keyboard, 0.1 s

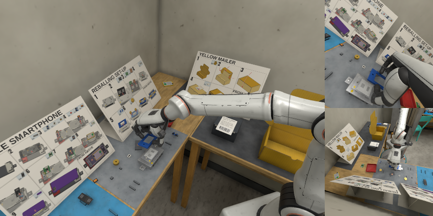R -48 676 591, -2 100 1, -85 -2 52, 27, tips 23 34 156, 23 101 158, 9 64 89, -15 61 80, -31 59 73. Camera 752, 1 63 77, 100 -2 0

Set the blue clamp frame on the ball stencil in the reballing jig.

> d3 f5 s10 i1 j2 x15
